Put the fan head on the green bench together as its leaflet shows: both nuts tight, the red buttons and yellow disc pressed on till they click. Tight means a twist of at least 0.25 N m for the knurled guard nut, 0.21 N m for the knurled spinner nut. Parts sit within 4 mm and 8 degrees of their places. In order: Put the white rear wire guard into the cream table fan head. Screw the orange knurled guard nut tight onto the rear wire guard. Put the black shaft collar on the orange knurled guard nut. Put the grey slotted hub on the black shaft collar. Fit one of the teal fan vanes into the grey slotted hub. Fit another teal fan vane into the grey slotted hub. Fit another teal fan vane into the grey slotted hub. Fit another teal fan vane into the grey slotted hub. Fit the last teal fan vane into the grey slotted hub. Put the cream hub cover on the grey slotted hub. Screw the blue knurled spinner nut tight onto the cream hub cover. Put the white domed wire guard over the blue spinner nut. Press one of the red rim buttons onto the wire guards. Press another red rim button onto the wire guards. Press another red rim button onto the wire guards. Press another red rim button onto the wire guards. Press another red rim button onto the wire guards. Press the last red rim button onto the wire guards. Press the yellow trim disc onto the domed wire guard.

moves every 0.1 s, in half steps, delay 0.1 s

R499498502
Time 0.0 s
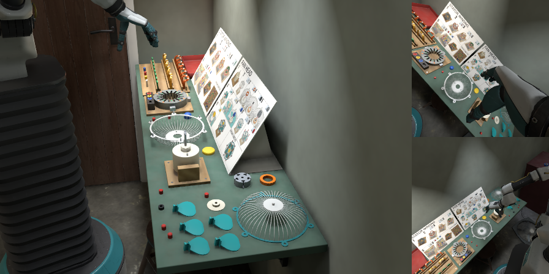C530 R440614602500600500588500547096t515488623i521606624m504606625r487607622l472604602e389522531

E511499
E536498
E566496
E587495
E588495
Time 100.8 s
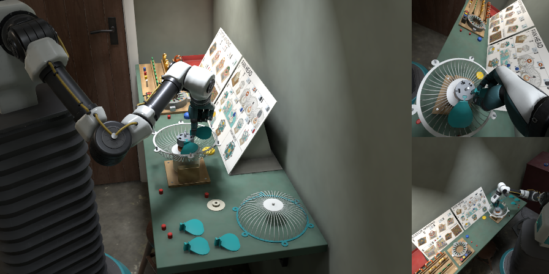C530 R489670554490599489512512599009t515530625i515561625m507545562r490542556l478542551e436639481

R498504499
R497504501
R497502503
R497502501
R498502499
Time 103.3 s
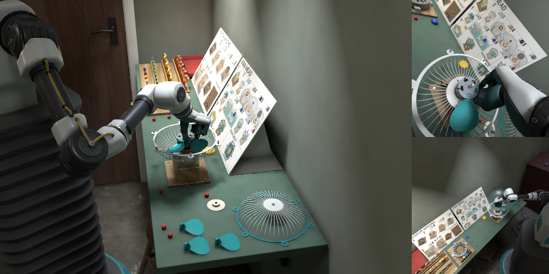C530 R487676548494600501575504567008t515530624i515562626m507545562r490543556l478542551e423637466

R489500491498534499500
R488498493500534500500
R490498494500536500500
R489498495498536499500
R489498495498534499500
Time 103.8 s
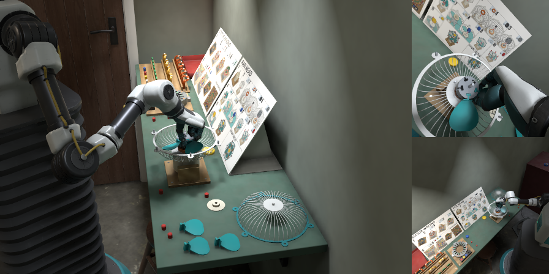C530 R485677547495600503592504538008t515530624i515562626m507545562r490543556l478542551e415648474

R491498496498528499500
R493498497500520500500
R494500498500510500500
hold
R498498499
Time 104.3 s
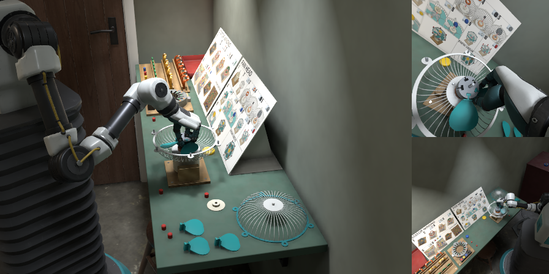C530 R483677546495600504598504520008t515530624i515562626m507545562r490543556l478542551e408657484

hold
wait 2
R498498499
hold
R500498500
hold
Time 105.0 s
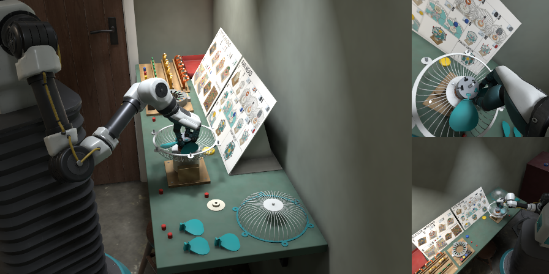C530 R483677546495600503598504520008t515530624i515562626m507545562r490543556l478542551e408657484

hold
hold
Rt501506498i501494498
Rt501500500i500499500
R496496498t500498500i500502500
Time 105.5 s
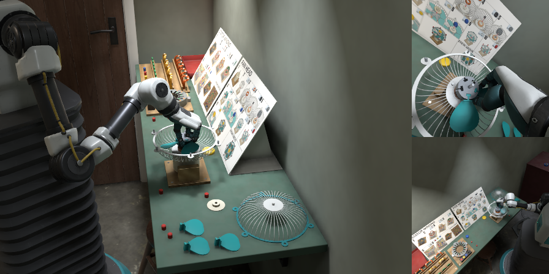C530 R484677546495600503598504520009t515529624i515562626m507545562r490543556l478542551e408657485

R496490498t500497500i499505500
R498474499498498499500t500494500i500509500m500500502r500499502l500499501
R504458500497494501500i500507500m500497504r500498504l501497503
R523460492494482504500t500499500i500503500m500500506r500499503l500499504
R544468484491472507500m499500506r500499506l500499503
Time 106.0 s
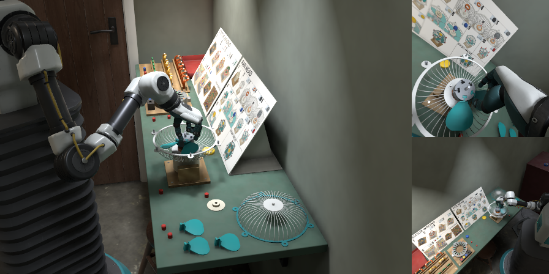C530 R485671546495600502597505524019t515523624i515570626m507543565r490541559l478540553e412655483

R557482472487468510500m499500506r500499505l500499506
R560492465487468510500m500500503r500499505
R553502462489468511500m500500502r500500502
R541512459492468510500m500500502r500500502
R528520455494468510500m500500502
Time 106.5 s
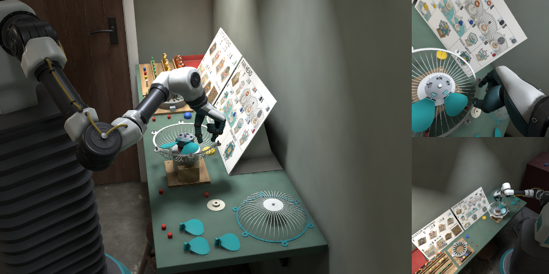C530 R500669537487598488585518550017t515525624i515570626m506544571r490540565l478539559e431635471

R516526452494468510500m500500502
R508532451496466509500m500500502
R499532450498466510500
R493532445499466513500
R488532445502468512500
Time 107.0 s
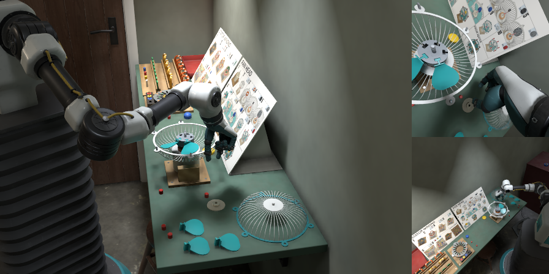C530 R504678524482596478562528573017t515525624i515570626m506543574r490540566l478539559e436622464

R482532445502468512500
R476532442504466512500
R474530443504466512500
R471528440505468513500
R466528440505468513500
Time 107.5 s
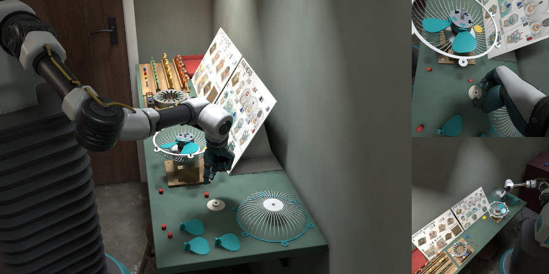C530 R500688510478594475533532589017t515525624i515570626m506543574r490540566l478539559e437613460

R465526438506466511500
R463526439508466512500
R463524439507468514500
R460526440509468515500
R461524443510468513500
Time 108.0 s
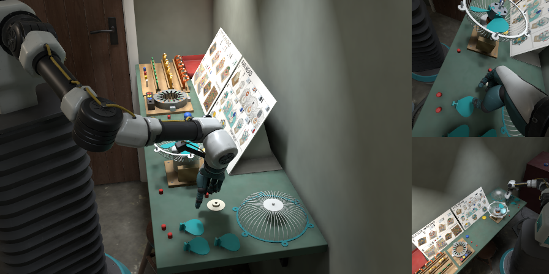C530 R492696493474593474501527596017t515525624i515570626m506543574r490540566l478539559e436613459

R463524450507472509500
R472520464505478509500
R482510481502488505500
hold
R493496497
